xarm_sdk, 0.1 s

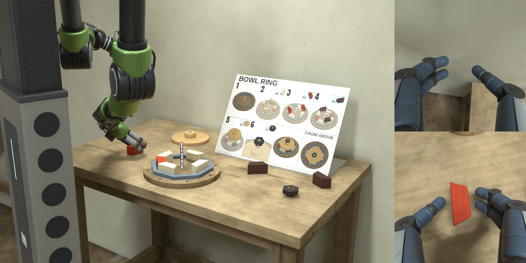R 287 221 28, 68 9 -73, 18 -98 4, 46, tips 0 -32 146, 12 31 147, -12 31 146. L 481 619 262, 74 35 -57, 42 -91 0, 36, tips 0 27 145, 12 -26 146, -12 -26 146. Base. Camera -436 -1231 600, 54 79 -31, 83 -56 0
right.set_servo_cartesian([287.0, 220.7, 28.0, 176.5, -43.0, 12.9])
right.set_gripper_position(313)
right.move_thumb(0.0, -32.3, 145.7)
right.move_index(11.5, 31.4, 146.6)
right.move_middle(-11.5, 31.0, 146.4)
left.set_servo_cartesian([481.3, 619.1, 261.9, 180.0, -55.2, 25.1])
left.set_gripper_position(243)
left.move_thumb(0.0, 27.2, 145.2)
left.move_index(11.5, -26.0, 146.1)
left.move_middle(-11.5, -26.1, 146.1)
base.move(0.0, 0.0, 0.0)

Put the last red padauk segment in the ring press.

right.set_servo_cartesian([286.8, 220.7, 27.9, 176.5, -42.9, 12.9])
right.set_gripper_position(181)
right.move_thumb(0.0, -20.3, 145.7)
right.move_index(11.5, 19.4, 146.6)
right.move_middle(-11.5, 19.0, 146.4)
left.set_servo_cartesian([481.4, 619.1, 261.9, 180.0, -55.3, 25.1])
left.move_thumb(0.0, 27.1, 145.1)
left.move_index(11.5, -25.3, 146.1)
base.move(0.0, 0.1, 0.0)
